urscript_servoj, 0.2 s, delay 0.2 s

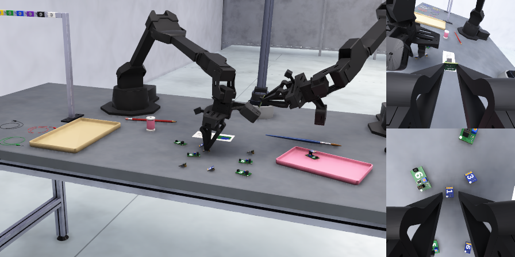R joints 48 44 62 -6 81 -37, 419 -101 19, -1 -16 -99, -100 6 0, 25. L joints 38 20 103 78 58 80, 335 40 139, -24 -87 -43, -96 15 23, 19. Camera 1492 97 413, -93 -21 -30, -23 97 2
servoj([0.8384, 0.7685, 1.0784, -0.1012, 1.4216, -0.6472]) # right
rq_move(159) # right
servoj([0.6626, 0.3481, 1.7974, 1.3692, 1.0163, 1.4002]) # left
rq_move(182) # left

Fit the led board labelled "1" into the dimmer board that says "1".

servoj([0.8376, 0.7748, 1.0788, -0.1009, 1.4227, -0.6472]) # right
rq_move(248) # right
rq_move(221) # left
